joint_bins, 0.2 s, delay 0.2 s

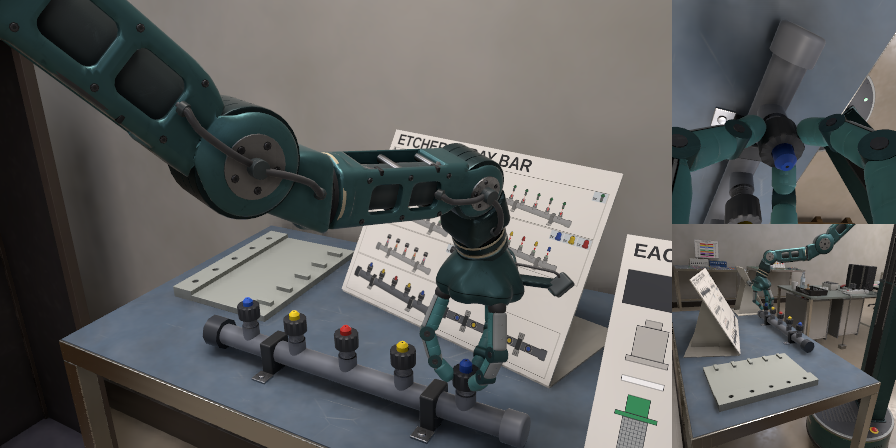R joints -2 35 46 9 -56 158, 568 19 89, -23 -9 -97, -91 -34 25, 27, tips 0 -24 153, 17 10 152, -19 11 152. Torso joints 834. Base. Camera 120 -509 556, 44 82 -37, 87 -49 -6

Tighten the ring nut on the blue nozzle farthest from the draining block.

130 132 120 157 103 35 56 128 126 128 129 129 128 126 129 128 128 128 128 128
